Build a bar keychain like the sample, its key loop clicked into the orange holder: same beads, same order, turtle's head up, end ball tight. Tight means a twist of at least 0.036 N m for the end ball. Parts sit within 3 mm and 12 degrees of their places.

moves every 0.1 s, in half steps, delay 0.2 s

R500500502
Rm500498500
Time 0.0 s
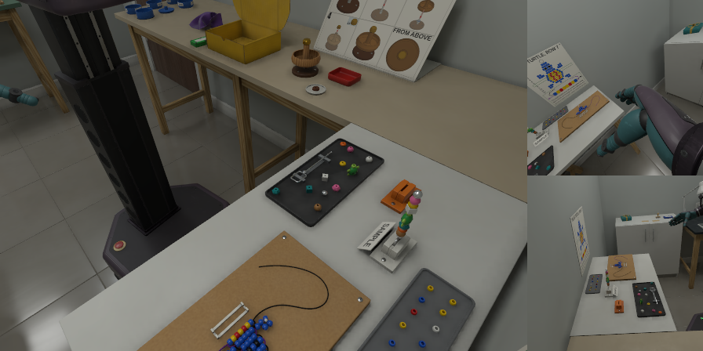C543 R401561344583554482479500402096t515488623i521606624m504606625r487607622l472604602e372450374

Ri498500500m500481499r500489501l500498501
Ri496500500m500456485r500458494l502476507
R502498502i495500500m502445462r502437467l506446496
Rm502460457r503450448l507439468
Ri498500500m502483470l505462455
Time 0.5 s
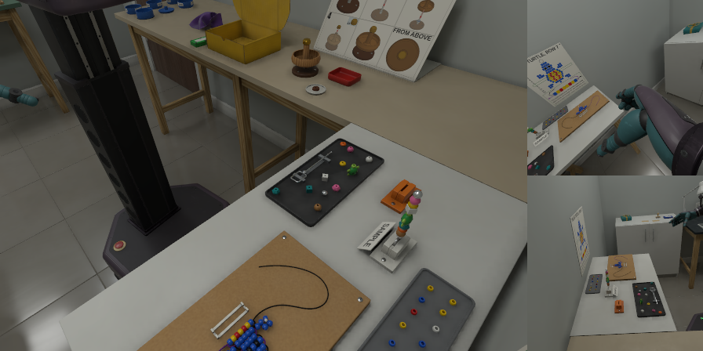C543 R401562344583554482479500402080t515488623i517606624m504560609r488562613l474576609e372450374

Rm501496487l501489465
Rm500499494l500500486
Rm500500495r500501495l501500495
R502500502l501501497
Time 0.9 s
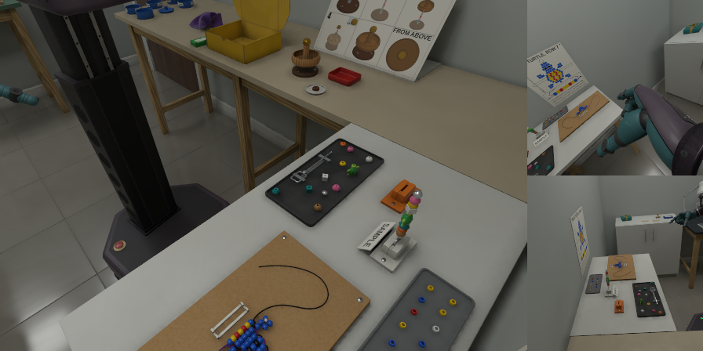C543 R401561344583554482479500402071t515488623i515605624m506544578r490539571l478538564e372450374

R508502501502496500500r500500498l501500499
R518508503504492503500r500500499l500501499
R534514503507486505500
R550520505511480508500
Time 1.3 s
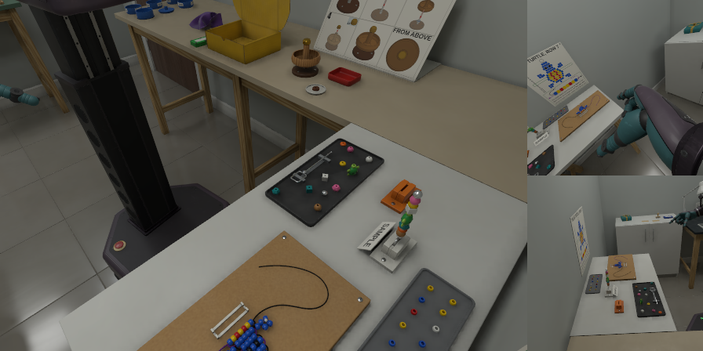C543 R401562344583554483480501402072t515488623i515606624m506544574r490540567l479538561e373450374

R564526507515474510500
R577532511518468513500
R589538515522462517500
R596542520523458523500
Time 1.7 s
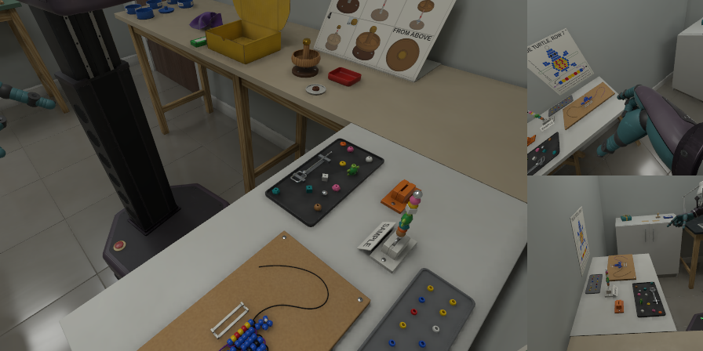C543 R409565345582557496491506401072t515488623i515606624m506544574r490540566l479539560e377450372

R604546525522452527500
R607548529522450533500e598490494
R609550531519446539500e605490499
R606548533514446544500e612488506
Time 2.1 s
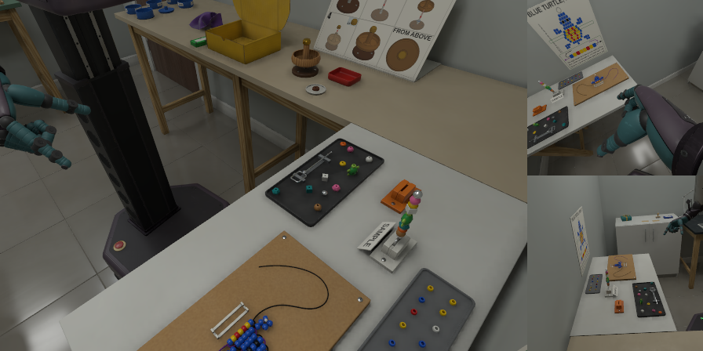C543 R424572348573565522512519403072t515488623i515606624m506544574r490540566l479539560e389449369

R606546533507444549500e621488513
R607542531499444552500e626488522
R608536525490444553500e629488532
R610530520482446554500e629490542
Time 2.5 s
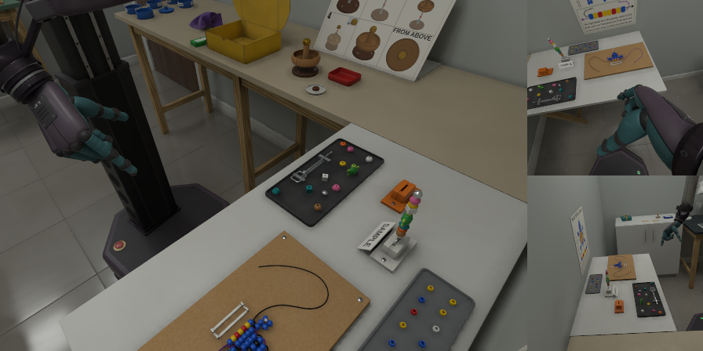C543 R442582355541578547536533413072t515488623i515606624m506544574r490540566l479539560e411448370

R615522514474448553500e628490552
R622512511467452550500e625490560
R626502512459456545500e620492567
R631494516454460538500e613494574
